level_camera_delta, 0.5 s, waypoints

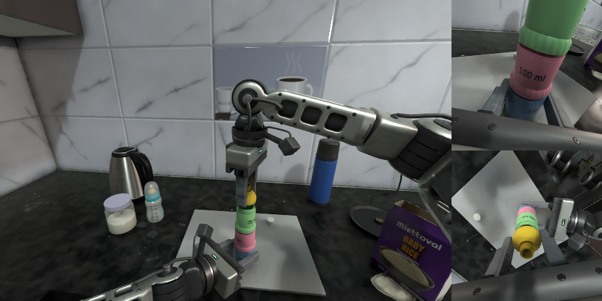R 46 237 361, 0 100 0, -48 0 -88, 43. L 48 398 363, 71 25 66, 68 0 -73, 52. Base. Camera 439, 0 35 94, 100 0 0

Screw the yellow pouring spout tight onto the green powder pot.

R500520500500498500490 L500501500500500500490 B500500500
